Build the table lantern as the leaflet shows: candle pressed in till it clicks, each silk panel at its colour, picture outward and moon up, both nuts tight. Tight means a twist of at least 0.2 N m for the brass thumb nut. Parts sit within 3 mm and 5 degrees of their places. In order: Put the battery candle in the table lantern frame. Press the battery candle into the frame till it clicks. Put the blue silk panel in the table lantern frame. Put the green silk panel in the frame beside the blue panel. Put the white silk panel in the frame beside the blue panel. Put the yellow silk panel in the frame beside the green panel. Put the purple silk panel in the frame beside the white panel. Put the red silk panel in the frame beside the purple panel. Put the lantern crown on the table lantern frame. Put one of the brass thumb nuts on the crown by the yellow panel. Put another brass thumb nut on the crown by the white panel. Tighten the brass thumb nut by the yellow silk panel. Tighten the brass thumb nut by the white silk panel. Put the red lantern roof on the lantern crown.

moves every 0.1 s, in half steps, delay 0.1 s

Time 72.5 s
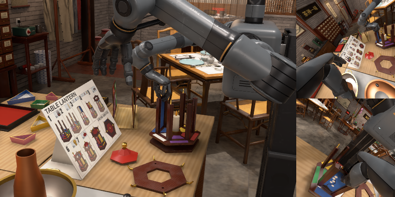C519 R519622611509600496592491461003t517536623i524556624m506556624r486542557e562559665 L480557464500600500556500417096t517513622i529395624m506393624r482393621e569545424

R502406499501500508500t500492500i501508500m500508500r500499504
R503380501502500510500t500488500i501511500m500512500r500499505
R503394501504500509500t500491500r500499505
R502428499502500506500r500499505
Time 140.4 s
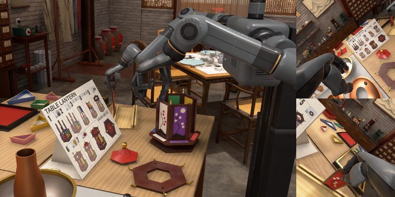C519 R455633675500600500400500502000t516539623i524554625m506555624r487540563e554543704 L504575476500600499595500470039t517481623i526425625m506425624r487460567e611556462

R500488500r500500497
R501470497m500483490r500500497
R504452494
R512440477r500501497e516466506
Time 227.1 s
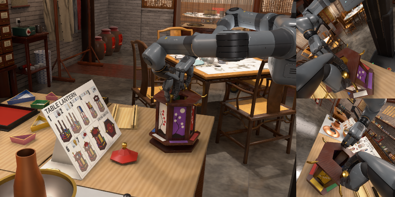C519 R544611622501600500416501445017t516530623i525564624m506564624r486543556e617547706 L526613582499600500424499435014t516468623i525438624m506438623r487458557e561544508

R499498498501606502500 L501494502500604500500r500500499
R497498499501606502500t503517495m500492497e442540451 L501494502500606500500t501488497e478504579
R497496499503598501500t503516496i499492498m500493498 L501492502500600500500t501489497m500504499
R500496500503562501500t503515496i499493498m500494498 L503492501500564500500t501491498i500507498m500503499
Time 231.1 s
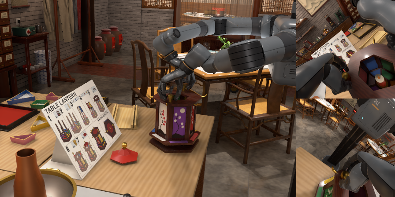C519 R544611622500600500595500469028t517524624i526569625m506569625r487540567e589548675 L526612583500600500598500481029t517476623i526430625m506430624r487460566e572548490

R500500500500508500500m500495500 L502500499500508500500
R500500500500510500500t500502500i500498500m500498500 L500500500500510500500t500496500i500505500m500504500
R502500499500516500500t501509498i500496499m500496499r500500499 L500500500500516500500t500501500i500501500m500501500
R502500499500550500500t502519494i499491497m500492496r500500497 L500500500501550497500t501492498i500503499m500503499r500500499
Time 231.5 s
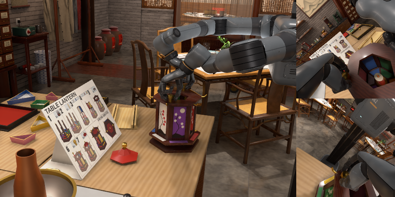C519 R544611622500600500592500461020t516528624i525565625m506566625r487540567e590548677 L526613583500600500596500473022t517473623i525436625m506435624r487460566e573547489

R503500501500584500500t503524491i499489496m500489495e535494561 L502500499501584497500t502479494i499509497m500508497r500500497
R503500501500592500500t503521492i499490497m500492496r500500497 L501498497503592501500t504467486i499516494m500515493
R504500500500588500500t503521493i499489497m500491497r500500497 L499496498503588501500t503471488m500512495r500500497e510448493
R502498499498580501500t503523493m500490497r500500497 L496494500503582501500t502475490i499514495r500500497e492436517
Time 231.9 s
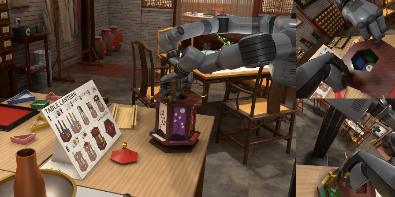C519 R544611622500600500551500414017t516530623i525564624m506564624r487540562e599547690 L526614582501600499562498421009t518465622i525439623m506440622r487460563e578539485

R502498499498572501500t503523492i499489497r500500497 L496492500503572501500t501479492i499513496m500509497r500500497
R502500499498566501500t503522493i499490497m500491497r500500497 L496492500501566502500t501481493i499511497m500507498r500500497
R502500499500568500500t503516495i499492498m500493497e542470536 L496494502501568502500t500486495i499507498m500504498r500500497e488494512
R502500499500574500500t503514496i499493498m500494498r500501498 L496494502502574499500t500491497i500505498m500502499
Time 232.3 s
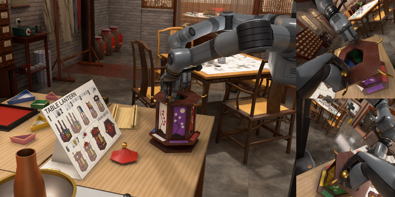C519 R544611622500600500501500400017t516530623i525564624m506564624r487540559e608542699 L526614582499600499515499401010t518466622i525439624m506440623r487460559e575533489

R502500499503578501500t503511497i500494498m500495498e536446523 L496492502502580499500t499496499i500503499m500501500r500499498
R502500499501576502500t502511497m500496498r500501499 L499492503502578499500t499499500i500502499m500499500
R502500499500568500500r500501499 L499492503502572499500t499499500r500499499
R504500498500564500500t501512497r500501499e522506516 L499492503500568500500i500504499r500498499
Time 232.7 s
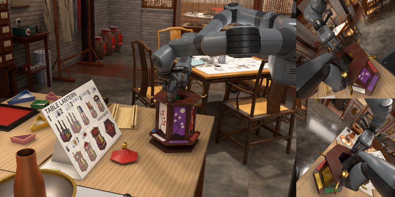C519 R544611622500600500449500414018t517530623i525564624m506564624r487541557e614533703 L526613582500600500460500408014t517468623i525437624m506437624r487459557e568539496

R503500497500570500500t502516495i499492498m500493498r500501499e522560521 L499494503500572500500t500496499i500505499m500503499
R501498497499582503500t503518495e521600517 L499494503500582500500t500493498i500506499m500504499e461514567
R499498498499592503500 L499494503500592500500
R499498498501600502500t504517495 L501494502500600500500t500493498i499507498m500504499
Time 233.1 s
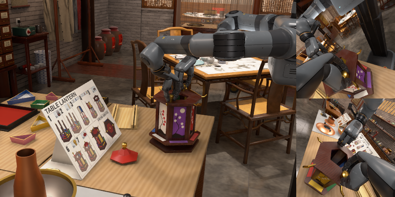C519 R544611622500600500410500457017t516530623i525564624m506564624r486542556e618548706 L525613582499600500416499446013t517467623i525438624m506438624r486457556e560543509

R499498498503604501500t503514496 L500494500500604500500t500494499i500505499m500503499e471512580
R497498499503606501500t502513496i499493498m500494498 L500494500500606500500t499495499i500504499m500502499
R497498499503594501500t502512496m500495498 L501492502499594498500t499497499i500502499m500501499
R500496500503554501500t502512497i500494499 L501494502497554499500t500499500i500502500r500500501
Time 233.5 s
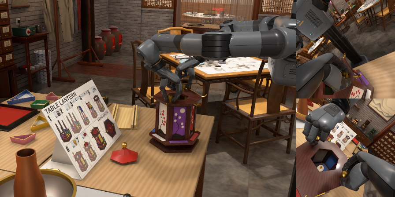C519 R544611622500600499404500529018t516529623i525564624m506564624r486542556e608558697 L525613582500600501401500516013t517468623i525439624m506439624r486457556e556546523

R500496500 L503494501498518501500t500499500i500501500m500500499r500501502
Rt503514496i500494498 Lt500501500m500500501r500501503
Rt503513496 Lr500501504
Rt502512497 Li500501500r500501504
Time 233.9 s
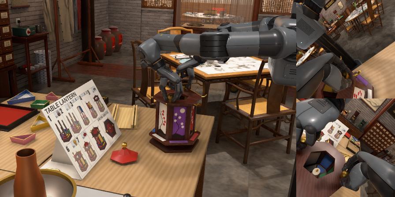C519 R544611622500600500407500536018t517529623i525564624m506564624r486542556e606559696 L525613582500600500403500524016t517470623i525438625m506437625r487458560e555546525

Rt502513497 Lm500500499r500501503
Rt502515496i499493498m500495498 L501494502t500499500r500501502e499488503
L503494503r500500502e500490500
Li500501500r500500502
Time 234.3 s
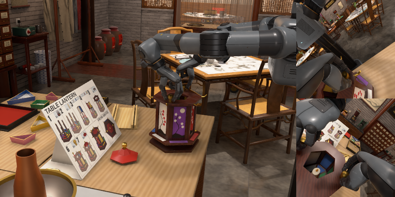C519 R544611622500600500407500536018t516529624i525564624m506564624r486542556e606559696 L525613582499600500403499524018t517471624i525437625m506436625r487459563e555545525

Rt502514496i500494498 L503496501
hold
Li500501499
Rt501507498i500497499m500498499 L501498502500498500500t500499500m500501500
R500498500500494500500t500501500i500500501m500500501 L501498502500494500500t500501500i500500501m500501500
R500498500500470500500t500499500i500501500m500501500 L501498502500470500500i500499500m500499500
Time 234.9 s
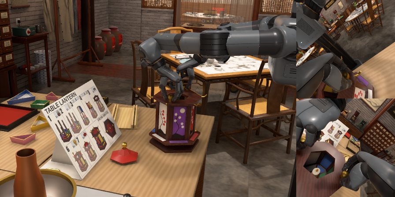C519 R544611622500600500407500536019t516529624i525564624m506564624r486542556e606558696 L526612582500600500403500523019t517472624i525437625m506436625r487459565e555545525

R502500499500430500500t500499500i500502500m500502500 L502498499500430500500t500502500i500499500m500498500
R503502501500404500500t500498499i500502499m500502499e557462551 L501498497500404500500t500502500i500498500m500497500e515492435
R505502502499394498500t500498500i500503500m500503500 L501500497500396500500t500503500i500498500m500497500
R505500502497398499500t500497500m500503500 L502500499500398500500t500503500i501494500m500496500r500500501
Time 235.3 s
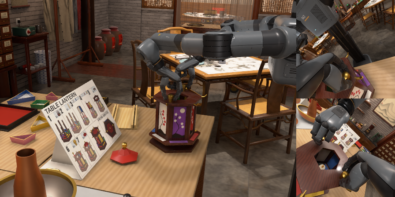C519 R544611622500600501401500483024t516526623i525566624m506567624r486542556e616551705 L526612583499600500404499471024t517474624i525434626m506433625r487459565e558544513

R501500502497408499500r500499503e517440514 L504500498501408497500i500495499m500498500
R501502502497416499500i500501500r500498506 L502500499502416499500i500497499r500500502
R500500504498422501500i500501500r500498506 L501500497500420500500e537472440
R500502504500426500500i500501500r500499506 L502500499500424500500i500501500
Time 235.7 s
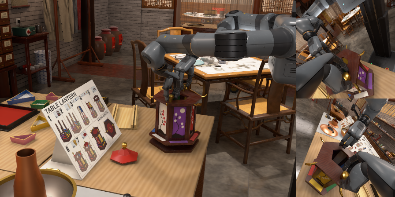C519 R544611622500600501433500425028t516524624i525568624m506569625r487541561e617541706 L526612583500600499444499417030t517477624i526430625m506431625r487459566e566540499

R499500503499426498500r500500504e469488479 L502500499500426500500t500499500
R500498500499426498500r500500503 L502500499500428500500e533468462
R502500499499426498500t501500500 L500502500501428502500e529462472
R502502499499426498500 L500502500501428502500
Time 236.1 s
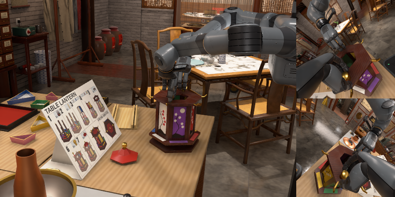C519 R544611622499600500482500402029t516524624i526569624m506569625r487540566e610541701 L526612583500600499495499400029t517476624i526430625m506431625r487459567e572533491

R502500499499430498500 L503500501500430500500
R503500501499434498500 L505500502500434500500
R500500500501434497500e458514457 L505500502501436502500e516526478
R500500500501426497500 L503502501501428502500e515558474
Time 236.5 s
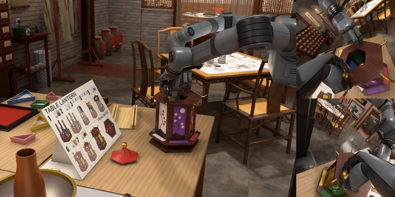C519 R544611622499600499532500405029t517524624i526569624m506569625r487540566e602547693 L526612583501600499544498410029t517476624i526430625m506431625r487459567e577533487

R499500498501418497500 L499502498501418502500e505570487
R499502498502410499500 L497500499500410500500
R498500501502402499500e451502423 L496498502498402501500
R501500502502416499500 L499500503499414503500
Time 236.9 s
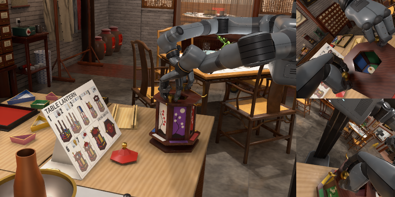C519 R544611622499600499582500442029t517524624i526569624m506569625r487540566e592549679 L526612583501600500588499453029t517476624i526430625m506431625r487459567e575545488

R501500502502456499500 L499500503499454503500
R501500502502486499500
R502500499
R502500499
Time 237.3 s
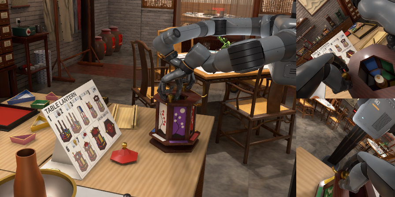C519 R544611622500600499595500469029t517524624i526569624m506569625r487540566e589549675 L526612583500600500598500481029t517476624i526430625m506431625r487459567e572547490

hold
hold
L500502500
L500502500
hold
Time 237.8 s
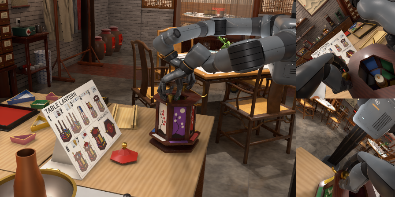C519 R544611622500600500595500469029t517524624i526569624m506569625r487540566e589549675 L526613583500600500598500481029t517476624i526430625m506431625r487459567e572548490

hold
R500500500500506500500t500505500i500496500m500496500 L500500500500504500500t500494500i500505500m500505500
R500500500500510500500m500495500 L500500500500508500500m500506500
R500500500500510500500t500505500i500496500m500495500 L500500500500510500500t500498500i500503500m500502500
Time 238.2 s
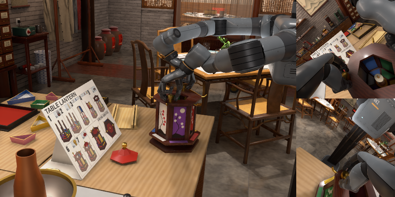C519 R544611622500600500594500466023t517527624i525566624m506566625r487540566e590549676 L526613583500600500598500478022t517472624i525434625m506435625r487459567e572547490

R500500500500516500500t500503499i500499500m500498499 L500500500500516500500t500492498i500503499m500503499r500500499
R502500499500548500500t501516495i499494498m500493497r500500498e520492537 L501500497500548500500t501484495i500506498m500506497r500500497
R502500499500582500500t503526490i499488496m500488494r500500497 L501500497502582499500t502482494i499507498m500507497
R503500501500590500500t504529488i499486495m500487494r500500497 L499496498503590501500t501487496i500504499m500503498r500500497
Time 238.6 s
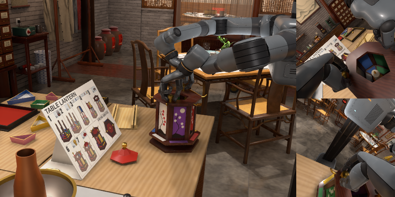C519 R544611622500600500577500436018t516530623i525564624m506564624r487540564e594548683 L527614583501600499584498446011t518467622i525438624m506440623r487459564e576544486

R503498501498584501500t504530488i499486495m500487494r500500497e548490566 L496494500503584501500t500488496i500506498m500503499r500500497e511458491
R502498499498578501500r500500497 L496494500502578499500r500500497
R504498498498574501500t504528489i499487496m500487495r500500497 L496494502503574501500t500489497r500500497
R504498498498572501500t504526490i499488496m500489495r500500497 L496494502503572501500t500490498i500505499r500500497
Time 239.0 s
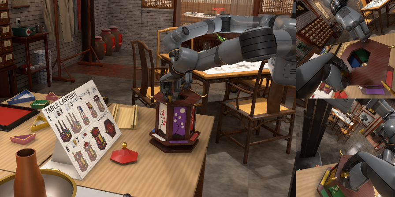C519 R544611622500600500528500404017t516530623i525564624m506564624r487540561e603546695 L526614582501600499540499408010t518466622i525438623m506440623r487459561e577537486

R501498497500572500500t504523492i499489497m500489496e543470538 L496494502501572502500t500491498m500501500e476490526
R501498497500576500500t505522492i499490497m500490496r500501498 L496494502500576500500t499494498i500503499r500499498
R502500499500580500500t504520494i499491498m500491497e537448525 L497492503502580499500t499497499i500502500m500499501r500499498
R502500499498576501500t504518494i499492497m500492497r500501499 L500492504504578498500t499500500i500501500m500498501r500499499
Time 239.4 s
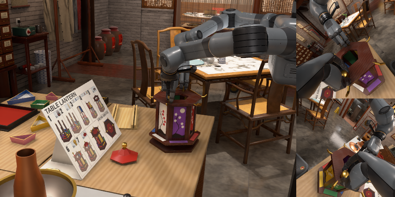C519 R544611622500600501472501404017t517530623i525564624m506564624r487541558e612538702 L526614582500600499486499401012t518466623i525437624m506440623r487458558e571538492

R502500499499570503500r500501499 L500492504502574499500t499500500i500501500r500499500e463518546
R503500497500568500500t503517494m500493497r500501499e522514516 L499494503500570500500t499501500i500500499m500499500r500500502
R503498497500574500500t503518494m500492497r500501499e525572522 L499494503500576500500m500499500r500501503
R502498495501586502500t503522492i499490497m500490496 L499496503500588500500t499500500i500501500r500501504
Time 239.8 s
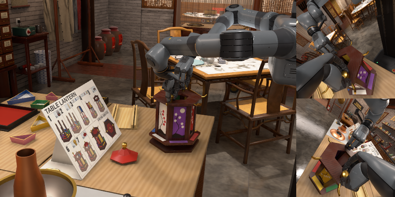C519 R544611622501600500427501431017t517530623i525564624m506564624r487542557e617541706 L526613582499600500437499422016t517469623i525436624m506437624r487458559e564542501

R500498496501596502500t504525491i499488497m500489496e498588496 L501496502500596500500t500498499i500502500m500501499
R498496496501600502500t504526490i499486496m500487495 L502496499499602498500t500494498i500504499m500503499r500500501
R499496498501604502500 L502498499499606498500t501492498i500505499r500499498e471508584
R497496499501606502500t504524491i499487496m500488495 L501498502500606500500t501490498i500505499m500504499
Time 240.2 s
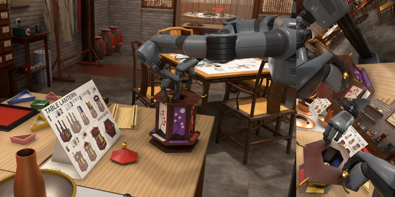C519 R544611622501600500400501497017t517530623i525564624m506564624r486543557e613556702 L525613582500600501401500485015t517469623i525437624m506437624r487458561e557546518

R497496499503586503500t504523492i499489497m500489496 L501496502498586501500t501489497i500505499m500505498r500500497
R499496498503546503500t504521493i499490497m500491497 L503496501498546501500i500506498r500499497
R499496498503514501500t503519494i499491497m500492497 Lt500493498i500504499m500503499
Rt503517495i499492498m500493497 Lt500495499i500503499m500502499
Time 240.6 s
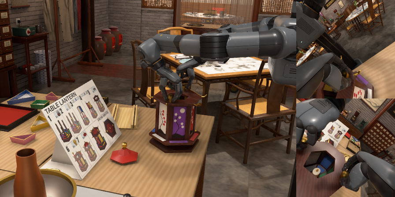C519 R544611622499600500407500537017t517530623i525564624m506564624r486543557e607561695 L525613583499600500403499524014t517468623i525438624m506438624r486457557e555547525

Rt503515496i499493498 Lt500495499
R500496500502498499500t502509498i500496499m500496499 Lt500497500i500501500m500501500
R500496500502494499500t500501500i500499500m500499500 L502496499499496498500t500499500m500501500
R500498500500472500500t500500499i500501500m500501500 L502496499500474500500t500500499i500499500m500499500
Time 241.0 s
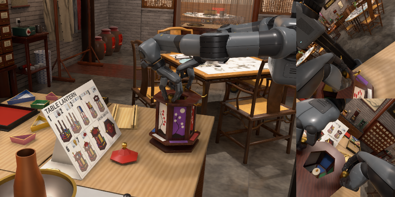C519 R544611622500600500406500535019t517528624i525564625m506564625r486543557e607561696 L525613583500600500403500522016t517469624i525437625m506437625r486457557e555547525

R502498499500434500500t500499500i500502500m500502500e540470542 L504498498500434500500t500501499m500499499e507492460
R504500500500406500500t500499500i500503500m500503500 L504498498500406500500t500502500i500498500m500498500
R504500500500394500500t500498500i500503500m500503500 L502498499500394500500t500502500i500497500m500497500
R503500501498396501500t500498500m500503500 L502498499500396500500t500504500i500495500m500495500r500501503e530488417
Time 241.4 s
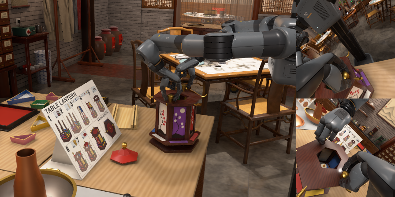C519 R544611621500600501403500475024t517526624i525567625m506567625r486543557e616554704 L526613583499600499407499463021t517472623i525435624m506435625r486457557e559546513

R501500502498404501500e515434515 L501500497502404499500t500505500r500502506
R501502502499408498500t500499500i500501500r500499504 L501500497502410499500t500503500m500497500r500502507
R498500505499418498500t500499500i500501500r500498506 L502500499502418499500r500501505
R498500505498426501500i500501500r500498507e473440479 L502502499502424499500r500501504
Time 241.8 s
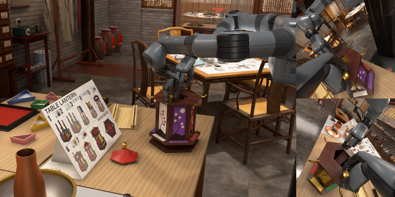C519 R544611622500600501440501420027t517525623i525568624m506569625r487541560e617542706 L526613582500600499450499413029t517476623i526431624m506431624r487459564e566542498

R499498503500430500500i500501500r500499505 L502500499500428500500e532470458
R498496501500428500500r500500504 L500500500500426500500
R500498500499424498500 L500500500500424500500e532458469
R501500502499424498500 L503502501500426500500
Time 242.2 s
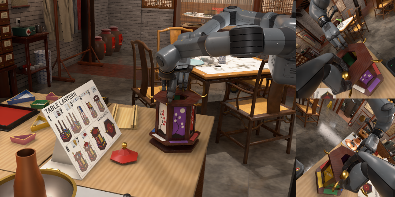C519 R544611622499600500489500401028t517524623i526569625m506569625r487540566e610540701 L526613582501600499503499400029t517476623i526431624m506431624r487460566e573535491

R500500500499428498500 L501500502501430502500
R500500500499434498500 L503500501501436502500e518504481
R499500498501434497500 L503500501500436500500e517532475
R499500498501424497500 L503502501500426500500e513564479
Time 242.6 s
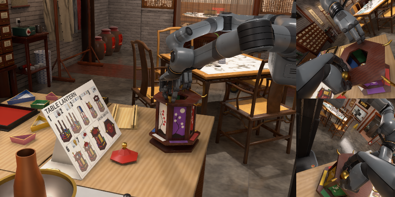C519 R544611622499600499539499408028t517524623i526569625m506569625r487540566e602546693 L526613583501600499550499414029t517476623i526431624m506431624r487460566e577535486

R500500500502414499500 L500502500499414503500e503570488
R498500501502406499500 L496500502499404503500
R498500501502398499500e450502419 L496498502501398502500
R500500500502422499500 L499500503501422502500
